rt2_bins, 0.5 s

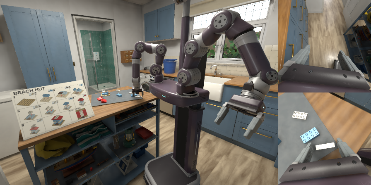R 149 -378 42, -28 -50 -82, -88 47 1, 79. L 156 515 183, 67 3 -74, 1 -100 -3, 94. Base. Camera 623 759 464, -37 -88 -31, -91 40 -4

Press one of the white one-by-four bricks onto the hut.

0 127 127 126 128 127 127 116 128 128 128 128 128 128 0 128 128 128
